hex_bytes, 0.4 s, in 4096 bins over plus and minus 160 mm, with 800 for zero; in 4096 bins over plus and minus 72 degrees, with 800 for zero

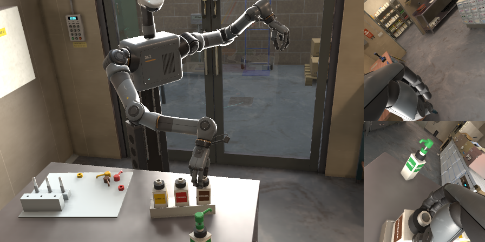R 21 884 1268, 1 100 0, -46 0 -89, 39, tips 16 18 123, 26 76 125, 6 72 124, -14 43 56. L 464 527 1893, 0 100 0, -87 0 49, 5, tips 17 -36 124, 24 -57 125, 6 -57 125, -13 -40 67. Base. Camera 1906, -3 43 90, 100 7 0

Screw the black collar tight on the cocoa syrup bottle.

8117F880280C8043DE7988017C880180182880080085C8017FE7E3859800800800800800800F2F800800800800800800800800800800800800800800800
